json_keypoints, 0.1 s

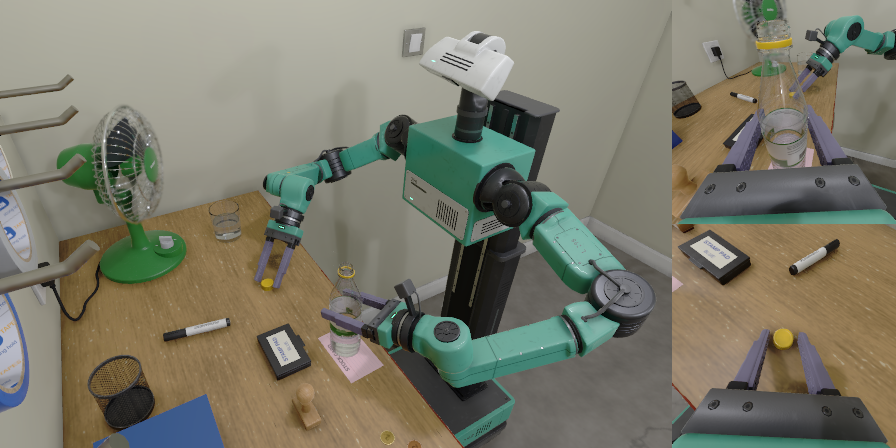R 537 -83 18, 58 41 -71, 58 -82 0, 41. L 473 149 110, 39 -90 -21, -92 -40 0, 57. Camera 759 661 701, -40 -72 -57, -88 48 0
{"right": {"points": [467.3, -131.8, 103.1, 518.9, -58.1, 18.0, 554.5, -108.2, 18.3]}, "left": {"points": [427.1, 256.6, 136.0, 438.1, 133.7, 110.4, 508.9, 164.1, 110.6]}}

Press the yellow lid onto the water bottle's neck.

{"right": {"points": [468.0, -131.4, 102.2, 520.0, -58.2, 17.1, 554.7, -107.1, 17.4]}, "left": {"points": [427.0, 256.5, 136.4, 440.5, 134.7, 110.8, 506.3, 163.0, 111.0]}}
